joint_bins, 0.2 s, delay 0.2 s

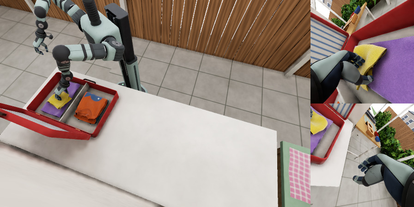R joints 163 67 29 139 61 11 -28, 408 -289 203, 0 1 -100, 100 0 0, 24, tips 13 21 104, 18 58 106, 3 58 105, -11 58 102. L joints 119 -4 37 112 39 29 12, 488 29 53, 6 -1 -100, -99 11 -6, 44, tips 13 -11 104, 18 -68 105, 3 -68 105, -10 -68 102. Torso joints 721. Base. Camera 396 960 1082, -32 -37 -87, -75 66 0

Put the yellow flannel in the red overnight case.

128 128 128 128 128 128 128 77 128 128 128 128 128 128 128 128 128 128 128 128 137 131 132 133 129 118 127 139 128 128 128 128 128 128 128 128 128 128 128 128 128 128 128 128
